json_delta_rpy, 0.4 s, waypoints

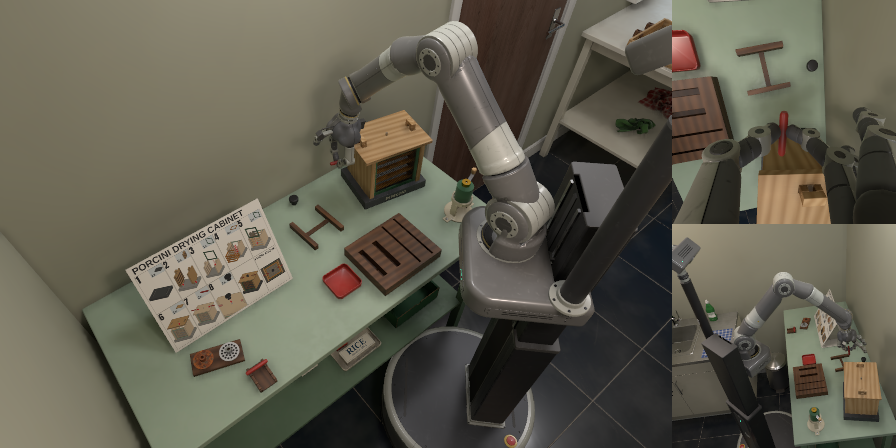R 526 -387 259, 18 -2 -98, 57 -81 12, 6, tips 0 -16 175, 30 98 175, 0 12 177, -30 95 177. Base. Camera 372 781 1357, 9 -63 -77, -99 -12 -1

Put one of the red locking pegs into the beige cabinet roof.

{"arm": {"position": {"x": -16.7, "y": -82.1, "z": 15.9}, "rotation": {"roll": 4.6, "pitch": 5.0, "yaw": -0.7}, "grip": 0.00, "thumb": {"thumb_x": 0.0, "thumb_y": 9.9, "thumb_z": -4.1}, "index": {"index_x": 0.0, "index_y": -0.3, "index_z": 0.1}, "middle": {"middle_x": 0.0, "middle_y": -15.9, "middle_z": -7.2}, "ring": {"ring_x": 0.0, "ring_y": -0.1, "ring_z": 0.1}}}
